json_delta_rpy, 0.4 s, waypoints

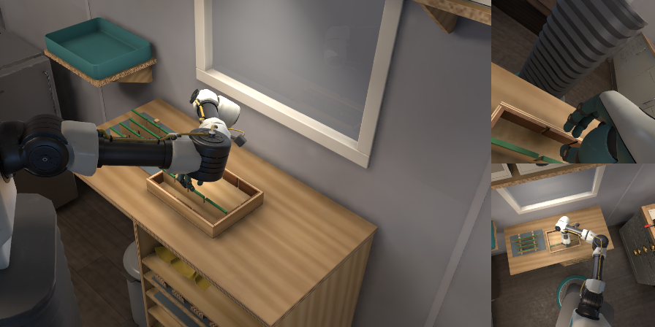R 259 -518 965, 0 3 -100, -39 92 2, 16, tips 15 31 125, 23 62 125, 6 62 125, -10 40 66, -22 39 59. Base. Camera -916 -328 1974, 76 -22 -62, -25 -97 3

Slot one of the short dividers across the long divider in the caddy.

{"arm": {"position": {"x": 0.1, "y": -0.4, "z": -0.3}, "rotation": {"roll": 0.8, "pitch": 0.1, "yaw": 0.0}, "grip": 0.17, "thumb": {"thumb_x": 0.0, "thumb_y": 0.1, "thumb_z": 0.0}, "index": {"index_x": 0.0, "index_y": -0.1, "index_z": 0.0}, "middle": {"middle_x": 0.0, "middle_y": -0.1, "middle_z": 0.0}, "ring": {"ring_x": 0.0, "ring_y": -0.1, "ring_z": -0.5}, "little": {"little_x": 0.2, "little_y": -0.1, "little_z": -0.6}}, "base": {"forward": 88.8, "left": 57.8, "turn_left": -10.3}}
